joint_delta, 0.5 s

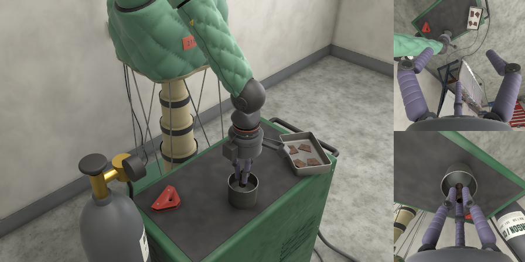R joints 12 55 39 50 -35 36 136, 589 -226 835, 0 0 -100, 87 -50 0, 15. L joints -33 49 -8 67 -17 83 37, 565 -90 1343, 0 0 -100, 0 100 0, 102. Torso joints 403. Camera 1037 -742 1510, -61 50 -61, 66 75 -4

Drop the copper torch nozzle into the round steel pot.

R509545493469489488502512 L500499500501500500500500
